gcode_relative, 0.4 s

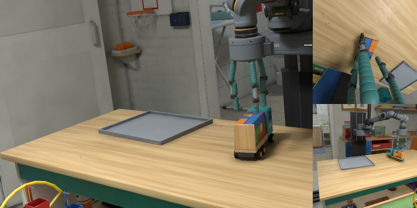R 698 193 146, 1 0 -100, 97 -25 1, 76. Base. Camera 1923 986 533, -70 -67 -23, -66 74 -12

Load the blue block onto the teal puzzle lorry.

G91 G1 X0.0 Y0.0 Z61.0 A0.1 B-0.2 C0.0 S75.8
